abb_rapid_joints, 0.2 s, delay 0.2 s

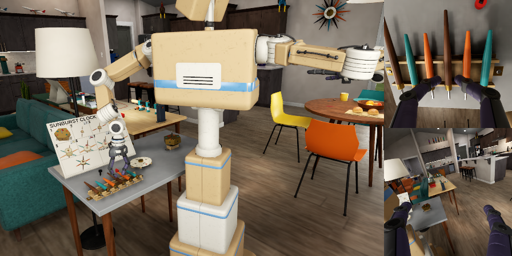R joints 105 123 -100 101 -56 70 144, 233 -452 494, 54 83 -14, 79 -56 -27, 126, tips 0 -74 146, 0 74 147. L joints -40 59 -91 101 45 -34 -138, -206 380 59, -8 3 -100, 94 -34 -8, 23, tips 0 20 146, 0 -19 147. Torso joints 699. Base. Camera -1069 -385 637, 87 38 -31, 40 -92 -2
T_ROB_R: MoveAbsJ [105.1,123.1,-100.1,101.2,-56.1,70.4,143.7], vmax, fine, tool0;
T_ROB_R: g_MoveTo 126.1;
T_ROB_R: Set_thumb [0.0,-74.4,146.1];
T_ROB_R: Set_index [0.0,73.6,146.7];
T_ROB_L: MoveAbsJ [-40.0,59.5,-90.6,100.8,45.1,-33.8,-137.7], vmax, fine, tool0;
T_ROB_L: g_MoveTo 22.8;
T_ROB_L: Set_thumb [0.0,20.0,146.1];
T_ROB_L: Set_index [0.0,-19.4,146.9];
Set_torso [698.8];
Set_base [0.0,0.0,0.0];

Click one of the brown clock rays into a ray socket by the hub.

T_ROB_L: MoveAbsJ [-37.9,56.0,-89.4,93.6,39.9,-32.2,-133.4], vmax, fine, tool0;
T_ROB_L: g_MoveTo 22.4;
T_ROB_L: Set_thumb [0.0,19.9,146.5];
T_ROB_L: Set_index [0.0,-19.2,147.0];
Set_base [0.3,0.0,0.0];
